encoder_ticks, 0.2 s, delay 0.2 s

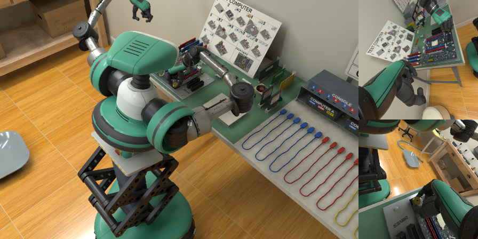R joints 109 16 -90 99 122 -66 -51, 366 122 887, 1 -1 -100, -61 79 -1, 6, tips 16 33 123, 16 66 125, 6 43 68, -9 40 61, -21 40 55. L joints 133 85 -92 75 121 -100 -60, 457 498 1023, 0 0 -100, -50 87 0, 22, tips 17 -21 106, 17 -72 108, 6 -44 74, -10 -41 66, -21 -39 59. Torso joints 148. Base. Camera -407 -819 1964, 43 51 -74, 76 -65 -1
3292,2228,1025,3170,3436,1301,1467,6,16,33,123,16,66,125,6,43,68,-9,40,61,-21,40,55,3560,3011,998,2897,3421,912,1364,22,17,-21,106,17,-72,108,6,-44,74,-10,-41,66,-21,-39,59,148,0,0,2048

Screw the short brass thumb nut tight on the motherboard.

3504,2300,856,3389,3185,1609,2168,0,17,44,119,18,48,120,6,43,64,-10,41,57,-21,41,52,3561,3011,999,2896,3421,911,1365,22,17,-21,107,17,-72,108,6,-43,74,-10,-41,66,-22,-39,60,147,0,0,2048
